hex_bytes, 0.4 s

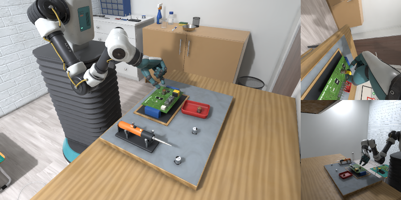R 36 376 650, 52 79 -31, 52 0 86, 12, tips 15 28 125, 15 65 126, 7 44 74, -10 40 66, -22 39 60. Base. Camera 475, -1 58 82, 100 1 0

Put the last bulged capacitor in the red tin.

80F8008F4800800800D5C8017D8800803823800800800800800800800800800800800800800
